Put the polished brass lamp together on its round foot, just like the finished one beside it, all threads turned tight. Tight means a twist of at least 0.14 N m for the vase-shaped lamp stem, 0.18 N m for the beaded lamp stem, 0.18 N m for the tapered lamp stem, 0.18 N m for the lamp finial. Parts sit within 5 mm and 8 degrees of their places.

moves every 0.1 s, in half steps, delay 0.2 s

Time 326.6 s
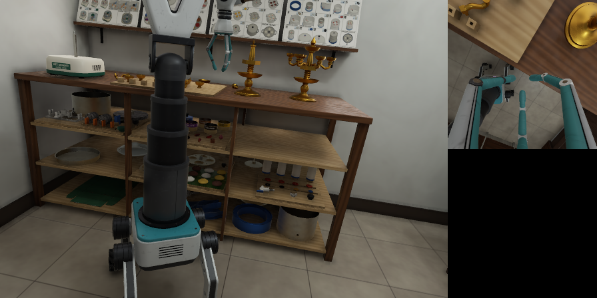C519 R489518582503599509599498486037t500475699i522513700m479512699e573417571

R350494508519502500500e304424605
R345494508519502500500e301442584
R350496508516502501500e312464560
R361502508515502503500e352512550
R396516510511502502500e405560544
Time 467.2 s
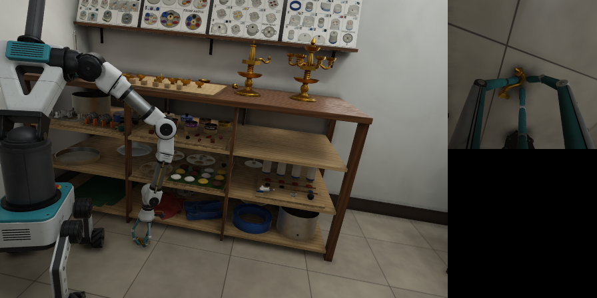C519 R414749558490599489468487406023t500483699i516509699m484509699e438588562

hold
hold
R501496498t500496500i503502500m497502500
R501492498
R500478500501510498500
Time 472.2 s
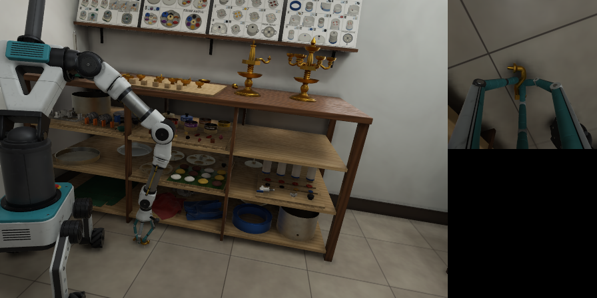C519 R411748562486599499416488446006t500484698i503504699m494504698e440588548

R503476499t500512497i489490495
R500476500
R500480500
hold
hold
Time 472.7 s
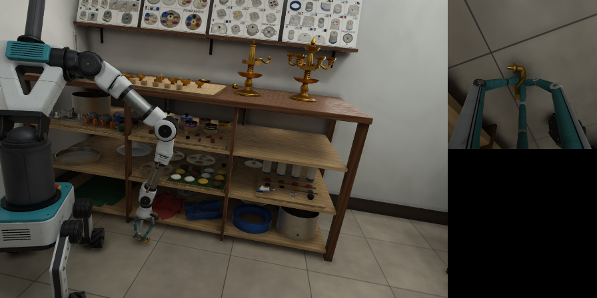C519 R411743563487599499416488446006t500484699i503504699m495504698e443584549

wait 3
R499480494
R498460492
R500440486
R499428483
R497422482t500512496i490489494
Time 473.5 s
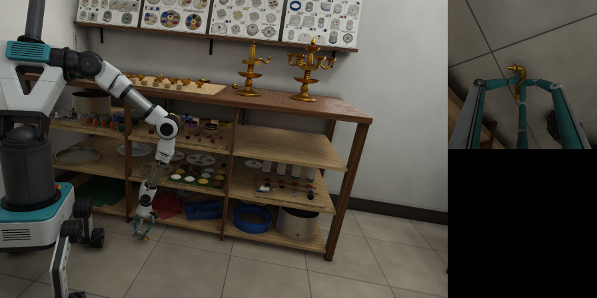C519 R410739562487599499416488446006t500484699i503504699m495504698e446580549

R497422482
R498430484
R497440486
R497462493
R498480496
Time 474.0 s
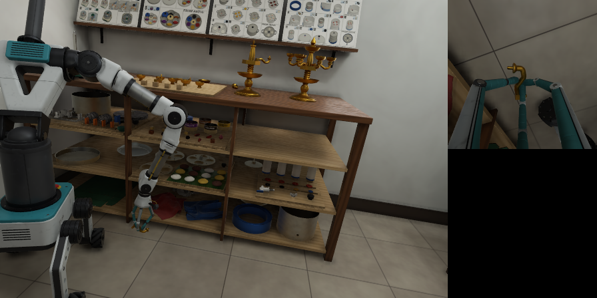C519 R410723558487599499416488446006t500484699i504504699m495504698e453567549

hold
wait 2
R500496500
R500490500e499496502
R499482502e499488497
R498472503e500480496
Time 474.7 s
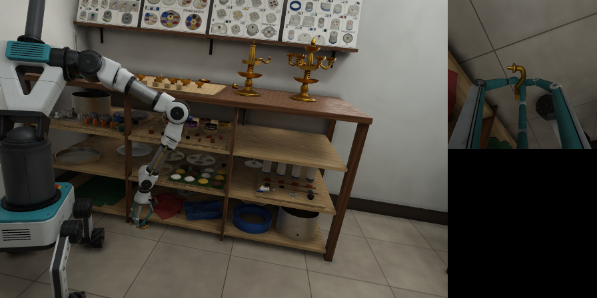C519 R410720558486599499416488446006t500484699i504504699m495504698e454565549

R498464503e500472493
R498456503503500499500e502464494
R501446503e503456492
R500440500e504448493
R499432502e507442493
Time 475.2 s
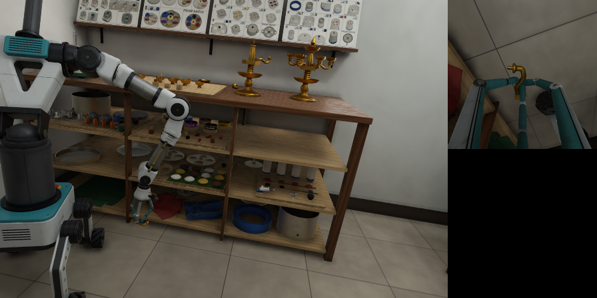C519 R409712559486599500417489446006t500484699i504504699m495504698e455557548

R500440500i491489495e504448493
R501446498e503454492
R500450500e500456493
R500444500e501452491
R500446500e501452491
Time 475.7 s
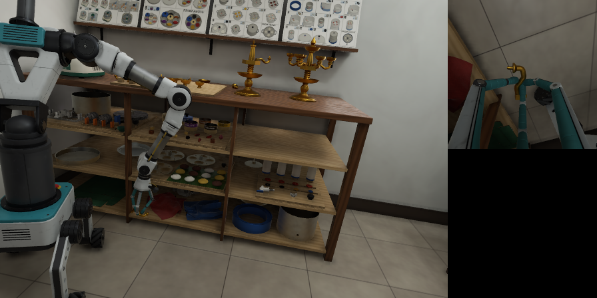C519 R409701559486599500416489446006t500484699i504504699m495504698e456546546

R501446498e501452491
R498450499e500456493
R498448499e500456493
R499450497e500456493
R501446498e501452491
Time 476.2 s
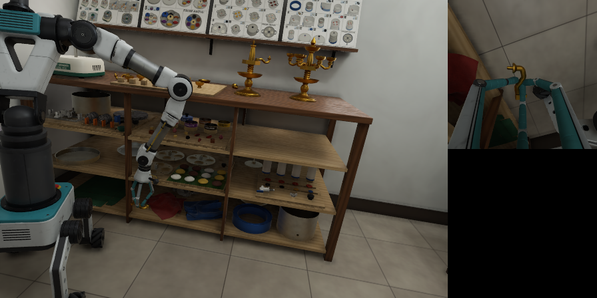C519 R409689560486599500416489446006t500484699i504504699m495504698e456535543

R501446498e501452491
R499446497e501452491
R499448497e500454493
R499450497e500454493
R499450497e500454493
